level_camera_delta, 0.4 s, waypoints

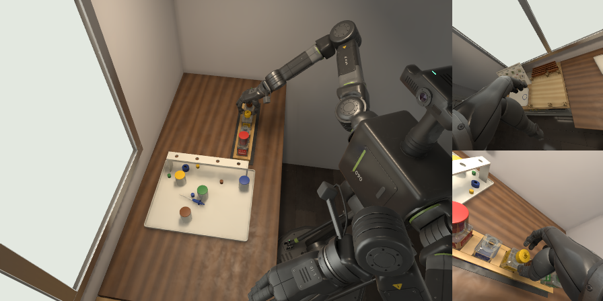R 103 1016 1023, 0 100 0, -97 0 25, 43, tips 15 18 125, 24 76 126, 6 76 125, -10 40 66, -21 39 60. L 105 594 140, 0 100 0, 96 0 28, 96, tips 15 12 123, 21 -106 124, 4 -106 125, -13 -107 122, -28 -104 102. Base. Camera 1154, 0 79 61, 100 0 0

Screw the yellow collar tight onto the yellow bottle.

R500509500500499500484t500508500i500489500m500491500r500500499l500500500 L500500500500500500500 B500500500
